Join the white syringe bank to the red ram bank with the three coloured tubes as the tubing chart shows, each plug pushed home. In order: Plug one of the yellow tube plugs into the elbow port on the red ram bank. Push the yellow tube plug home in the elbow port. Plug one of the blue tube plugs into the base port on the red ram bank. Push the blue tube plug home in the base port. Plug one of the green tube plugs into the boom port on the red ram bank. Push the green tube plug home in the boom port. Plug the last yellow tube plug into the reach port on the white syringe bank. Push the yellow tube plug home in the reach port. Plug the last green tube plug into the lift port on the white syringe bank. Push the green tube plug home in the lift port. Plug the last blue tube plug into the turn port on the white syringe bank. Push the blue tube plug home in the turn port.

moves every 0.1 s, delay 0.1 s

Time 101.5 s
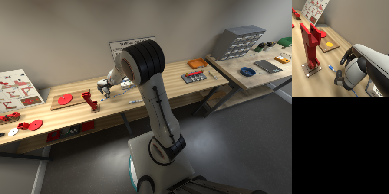C554 R413672381479596479427499568013t525542655i525591657m509562606r486557594l470555585e500543316

R502511500
R502503500
hold
hold
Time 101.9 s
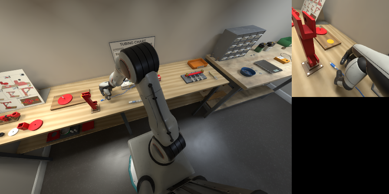C554 R413677381479595477427501569013t525542655i525591657m509562606r486557594l470555585e498545318

R492504496
R484510492501499500500
R483515491
R486517492
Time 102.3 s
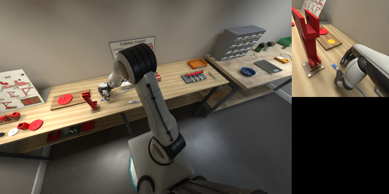C554 R408680379479595477427500568013t525542655i525591657m509562606r486557594l470555585e494547319

R493516496
R498513498
R501506500
hold
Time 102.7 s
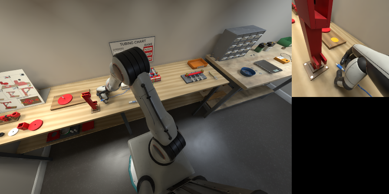C554 R405686378479595477427500568013t525542654i525591656m509562606r486557594l470555585e491550321

Rt499506501i500496501
hold
Ri500496501
Ri500495500
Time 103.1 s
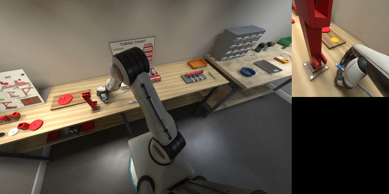C554 R405686378479595478427500568006t525547654i525587656m509562606r486557594l470555585e491550321

hold
Rt500502500i501495500
Ri501495500
Rt500503500i500499500
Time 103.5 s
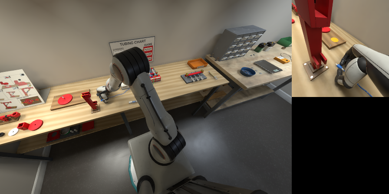C554 R405686378479595478427500568003t525548654i526583656m509562606r486557594l470555585e491550321

Rt500502499i500497498m500500498r500501498l500500499
Rt500508497i501493496m500499495r500500496l501500496
Rt501512495i502488494r500500496l501501496
Ri502490495m500500495r500500496l501501496
